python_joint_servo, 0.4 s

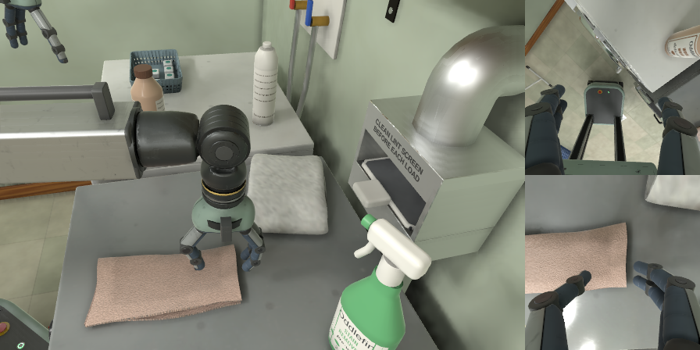R joints 55 92 197 0 -94 -5, 404 -665 55, -2 2 -100, 64 -77 -3, 59, tips 0 -39 146, 12 37 147, -12 37 147. L joints -27 109 166 0 -109 117, 554 -71 218, 0 0 -100, 0 -100 0, 126, tips 0 75 145, 12 -74 147, -12 -74 147. Torso joints 616. Camera 103 -891 563, 67 36 -65, 51 -86 5
right.servo_j([0.963, 1.605, 0.197, 0.004, -1.632, -0.088])
right.gripper.move(0.059)
right.move_thumb(0.000, -0.039, 0.146)
right.move_index(0.012, 0.037, 0.147)
right.move_middle(-0.012, 0.037, 0.147)
left.servo_j([-0.464, 1.897, 0.166, -0.005, -1.894, 2.033])
left.gripper.move(0.126)
left.move_thumb(0.000, 0.075, 0.145)
left.move_index(0.012, -0.074, 0.147)
left.move_middle(-0.012, -0.074, 0.147)
torso.move(0.616)

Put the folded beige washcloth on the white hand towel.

right.servo_j([0.957, 1.548, 0.204, 0.003, -1.583, -0.082])
right.gripper.move(0.060)
right.move_index(0.012, 0.038, 0.147)
right.move_middle(-0.012, 0.038, 0.147)
